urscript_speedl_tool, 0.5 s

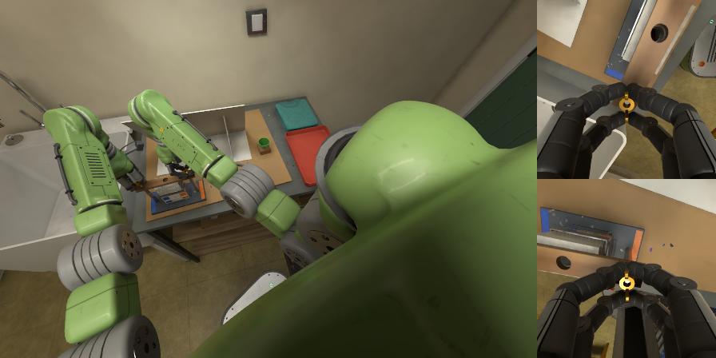R -287 567 396, -2 100 -1, 86 2 52, 0, tips 18 -7 146, 18 8 146, -18 8 146, -18 -6 146. L -440 564 348, -1 100 3, 65 3 -76, 0, tips 18 7 146, 18 -8 146, -18 -6 146, -18 8 146. Base. Camera 735, 0 84 54, 100 0 0

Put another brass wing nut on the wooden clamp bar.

speedl(in_tool([0.000, 0.001, 0.011, 0.00, 0.00, 0.00]), a=5) # right
rq_move(255) # right
set_thumb([0.000, 0.000, 0.000]) # right
set_index([0.000, 0.000, 0.000]) # right
set_middle([0.000, 0.000, 0.000]) # right
set_ring([0.000, 0.000, 0.000]) # right
speedl(in_tool([0.000, 0.000, 0.009, 0.01, -0.01, 0.00]), a=5) # left
rq_move(255) # left
set_thumb([0.000, 0.000, 0.000]) # left
set_index([0.000, 0.000, 0.000]) # left
set_middle([0.000, 0.000, 0.000]) # left
set_ring([0.000, 0.000, 0.000]) # left
set_base([0.000, 0.000, 0.000])
